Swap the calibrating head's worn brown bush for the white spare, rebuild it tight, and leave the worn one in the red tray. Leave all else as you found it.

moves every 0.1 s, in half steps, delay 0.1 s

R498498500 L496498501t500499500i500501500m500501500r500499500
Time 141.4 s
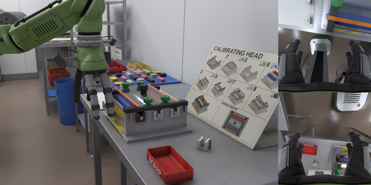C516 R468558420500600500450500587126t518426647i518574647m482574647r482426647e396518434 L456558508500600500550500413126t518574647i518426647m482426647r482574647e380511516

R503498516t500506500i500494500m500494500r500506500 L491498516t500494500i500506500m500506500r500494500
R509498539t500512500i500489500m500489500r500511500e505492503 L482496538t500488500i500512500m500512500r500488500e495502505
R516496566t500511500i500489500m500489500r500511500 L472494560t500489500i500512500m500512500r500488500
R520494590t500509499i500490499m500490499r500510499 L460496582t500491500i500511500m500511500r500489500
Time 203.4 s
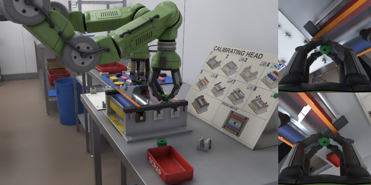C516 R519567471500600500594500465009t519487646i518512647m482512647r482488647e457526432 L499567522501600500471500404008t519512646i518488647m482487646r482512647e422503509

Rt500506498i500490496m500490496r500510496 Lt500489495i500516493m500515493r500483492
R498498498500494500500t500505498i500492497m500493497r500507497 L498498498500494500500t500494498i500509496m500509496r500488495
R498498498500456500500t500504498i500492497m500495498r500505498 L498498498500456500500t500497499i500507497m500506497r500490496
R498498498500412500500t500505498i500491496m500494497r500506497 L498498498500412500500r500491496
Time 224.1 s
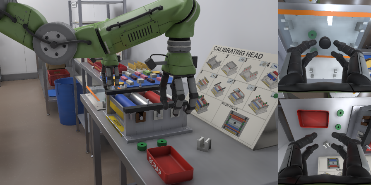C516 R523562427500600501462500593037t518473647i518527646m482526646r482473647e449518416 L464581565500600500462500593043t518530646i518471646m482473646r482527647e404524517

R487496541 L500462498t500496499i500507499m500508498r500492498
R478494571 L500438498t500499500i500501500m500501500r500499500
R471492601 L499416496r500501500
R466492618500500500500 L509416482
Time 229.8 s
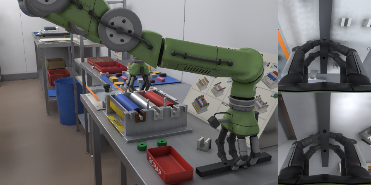C516 R561596413499600500462500593017t519484646i518517646m482517646r482484646e487510412 L496595578499600500593501538018t518516645i518482646m482482646r482516646e435510536

Rt500499500i500499500m500499500r500501500 Lt500501500i500499500m500499500r500501500
R496500501i500501500m500501500r500499500 Lt500501500i500499500m500499500r500501500
Rt500499500i500501500m500501500r500499500 Lt500502500i500498500m500498500r500502500
Rt500499500i500502500m500501500r500499500 Lt500508500i500493500m500493500r500509500
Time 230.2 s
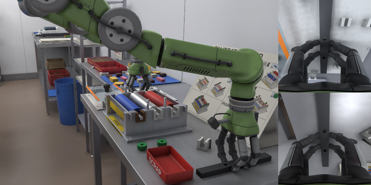C516 R561596413500600500462500593021t519481646i518519646m482519646r482482646e487510412 L496595578500600500593500538023t518519646i518480646m482479646r482518646e435510536

Rt500498500i500502500m500502500r500498500 Lr500510500
Rt500493500i500508500m500508500r500492500 Lt500505501r500511500
Rt500491500i500509500m500509500r500490500 Lt500502501m500498500r500508500
Rt500491500i500510500m500510500r500490500 Lr500506500
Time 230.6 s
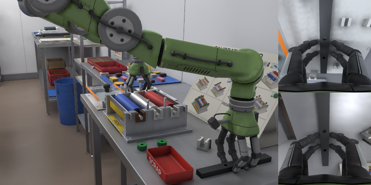C516 R561596413500600500462500593029t519477646i518523646m482522646r482478646e487510412 L496595578500600500593500538037t518526646i518473646m482473646r482528646e435510536

Rt500494500i500507501m500507501r500492501
Rt500500501i500505501m500505501 Lr500501500
Rt500506499i500493499m500494499r500506499 Lt501501500r500498500
Rt500516496i500478494m500478494r500523494 Lr500496500
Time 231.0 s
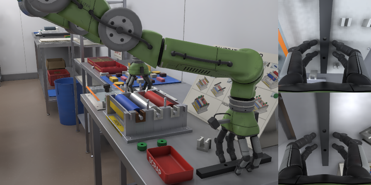C516 R561596413500600500462500593042t519471647i518529646m482529646r482470646e487510412 L496595578500600500593500538037t518526647i518473646m482473646r482532646e435510536

R496498501t500524491i500465486m500465486r500536486 L498494500
R496484501t500496502i500505502m500505502r500495502 L498470500r500496500
R496468501t500499502i500501502m500501502r500500502 L496440499t500504500i500496500m500496500r500502500
R496452499t500510497i500486496m500485496r500516495 L495414497
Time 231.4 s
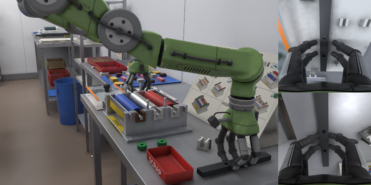C516 R561594413500600500462500593023t519479645i518519645m482519645r482480645e487510412 L497590578500600500593500538038t519527647i518473646m482473646r482528646e434510536

R496438499500498500500t500524490i500468485m500468485r500533484 L490402492e493472493
R498420498500486498500t500525488i500466481m500465481r500535481e492494499 L484408480
R496404501502472498500t500493505i500510506m500509506r500491506 L478424467
R491400506502466498500t500494505i500510507m500507506r500492506 L467444449
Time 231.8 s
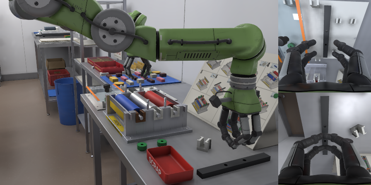C516 R561579413501600500456501590000t519492641i518502639m482505641r482495640e483511412 L494571575500600501593499538046t519531647i518469646m482469646r482531646e430506532

R484406513500466498500t500496504r500493505 L456460435
R457438532500466498500t500504499i500495499m500494498r500506498 L443476421
R432468553500466498500t500515493i500478489m500478489r500522489 L435486410
R441488545500474498500t500502499i500498499m500497499r500502499 L449494432
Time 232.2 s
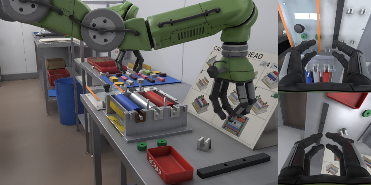C516 R555563418504600501434502575002t519490645i518508644m482508645r482492644e477510414 L484563560501600501593499538046t519531647i518469646m482469646r482531646e419508522

R471496521t500496503i500508504m500506503r500493503 L476498470
Rt500495503i500509504m500507503
R505504503t500497502m500505502
hold
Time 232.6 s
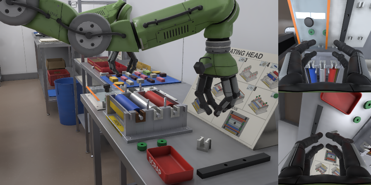C516 R549562422505600501428503570007t519488647i518511646m482511646r482489646e470513416 L479563554500600500593500538046t519531647i518469646m482469646r482531646e412510517

hold
hold
R472492515500486498500 L483492483
R452492537499472496500 L474490466
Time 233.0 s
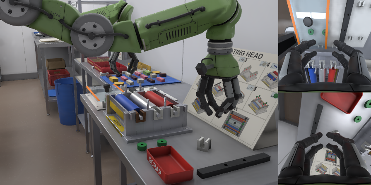C516 R549562423505600501428502569009t519487647i518512647m482512647r482488646e470513416 L480563554499600500593500538046t519531647i518469646m482469646r482531646e412510517

R432496553499466494500 L468494457
R420498563499466496500 L463496454
R415500568499466496500 L468496457
R413500570499466496500 L476496468500500498500
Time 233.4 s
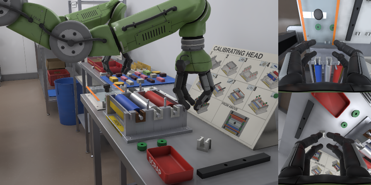C516 R534561435508600502413506548009t519487647i518513647m482512647r482488646e457517418 L473561544500600501593500538046t519531647i518469646m482469646r482531646e405511512

R413500570500466498500 L486498480
R415500568500466498500 L492500489
R415500568499468496500
R413502568499468496500
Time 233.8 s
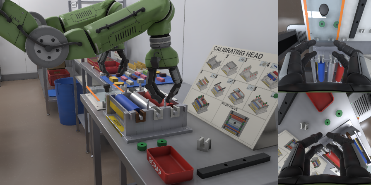C516 R515561450511599503404510524009t519487647i518513647m482512647r482488646e442520419 L470561540501600501593499538046t519531647i518469646m482469646r482531646e400512509

R413500568499466496500
R413500568499466496500
R413500568497466496500
R413500568497466496500
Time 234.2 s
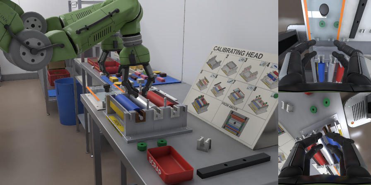C516 R496561466514599505401515499009t519487647i518513647m482512647r482488646e431522416 L470561540501600500593499538046t519531647i518469646m482469646r482531646e400512509

R415502570499468496500
R420510565499468496500
R446532550497466496500
R471552533497468496500
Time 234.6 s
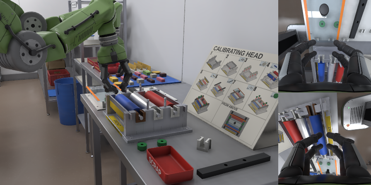C516 R479563480517598506405518474009t519487647i518513647m482512647r482488646e427523415 L470561540501600500593499538046t519531647i518469646m482469646r482531646e400512509

R491550518500482498500
R501540506
R504532501
R504524501
